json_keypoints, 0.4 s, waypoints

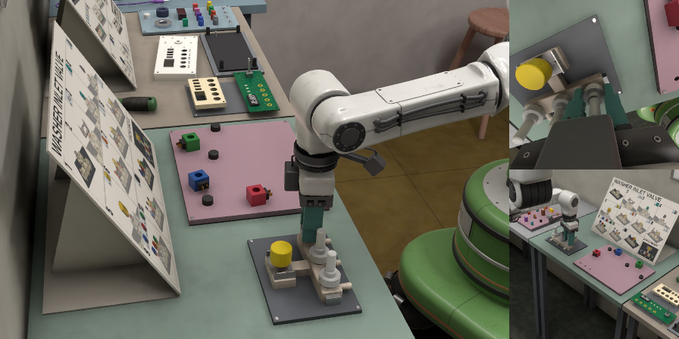R 825 91 41, 0 -1 -100, -59 -80 0, 31. Base. Camera 1449 757 744, -51 -66 -55, -80 60 2
{"arm": {"points": [825.1, 91.5, 161.0, 840.2, 111.1, 40.9, 810.1, 70.5, 41.1]}, "base": [0.0, 0.0, 0.000]}

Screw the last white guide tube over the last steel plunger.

{"arm": {"points": [824.6, 90.9, 159.5, 835.2, 91.2, 39.6, 815.3, 90.4, 39.5]}, "base": [0.2, 0.0, 0.000]}
